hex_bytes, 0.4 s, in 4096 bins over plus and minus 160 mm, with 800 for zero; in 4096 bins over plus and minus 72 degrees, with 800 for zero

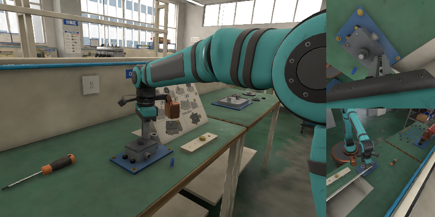R -57 318 704, 0 100 0, -39 0 92, 9. Camera 390, 1 28 96, 100 -4 0

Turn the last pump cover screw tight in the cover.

8008047F67FE800BB0FF8
